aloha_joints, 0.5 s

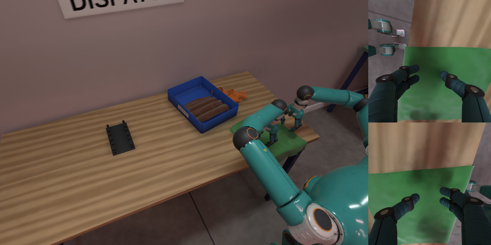R joints 89 75 -51 112 93 -98 -124, 476 -251 68, 3 -1 -100, -100 -2 -3, 40, tips 0 -29 145, 12 28 146, -12 28 147. L joints 127 32 -88 87 -75 80 82, 475 -60 69, 3 0 -100, 100 3 3, 40, tips 0 29 146, 12 -28 147, -12 -28 146. Torso joints 409. Base. Camera 80 703 977, 57 -38 -72, -55 -84 1
[2.220, 0.551, -1.541, 1.516, -1.302, 1.404, 1.427, 0.32, 0.000, 0.029, 0.146, 0.012, -0.028, 0.147, -0.012, -0.028, 0.146, 1.554, 1.316, -0.896, 1.953, 1.619, -1.706, -2.158, 0.32, 0.000, -0.029, 0.145, 0.012, 0.028, 0.146, -0.012, 0.028, 0.147, 0.409, 0.000, 0.000, 0.000]

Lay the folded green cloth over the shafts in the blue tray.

[2.161, 0.520, -1.560, 1.441, -1.317, 1.382, 1.368, 0.31, 0.000, 0.028, 0.146, 0.012, -0.027, 0.147, -0.012, -0.028, 0.146, 1.518, 1.266, -0.928, 1.882, 1.571, -1.677, -2.203, 0.32, 0.000, -0.029, 0.145, 0.012, 0.028, 0.146, -0.012, 0.027, 0.146, 0.409, 0.000, 0.000, 0.000]
